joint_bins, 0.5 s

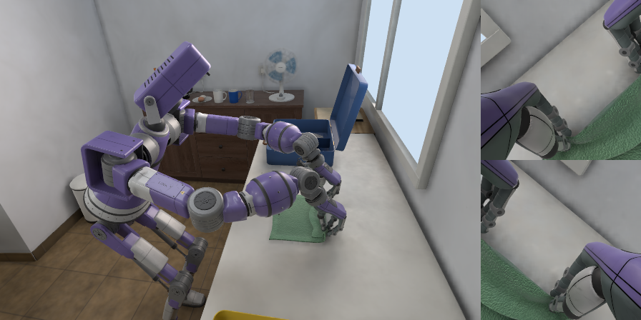R joints 109 19 -72 60 57 -66 31, 706 -85 32, -9 0 -100, 98 17 -9, 0, tips 16 35 125, 22 51 126, 1 51 125, -12 47 121. L joints 110 19 -75 60 57 -66 34, 705 78 32, -9 0 -100, -99 15 8, 0, tips 14 -38 125, 22 -52 126, 3 -51 125, -12 -47 122. Torso joints 340. Base. Camera 631 -801 690, -24 84 -49, 97 23 -7

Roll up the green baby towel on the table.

128 122 129 115 130 132 121 0 128 128 128 128 128 128 128 128 128 128 128 128 127 123 129 117 130 132 121 0 128 128 128 128 128 128 128 128 128 128 128 128 128 128 128 128
